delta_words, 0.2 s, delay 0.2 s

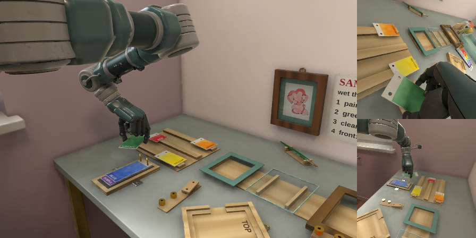R -150 359 798, -2 100 0, 96 1 -27, 35, tips 15 12 125, 15 81 126, 6 44 72, -10 41 64, -21 39 58. Base. Camera 449, -1 35 94, 100 4 0

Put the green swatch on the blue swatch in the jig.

R left 5 down 9 near 46 cw 19 close 2t500501500i500499500m500500500r500500500l500500500 B500500500
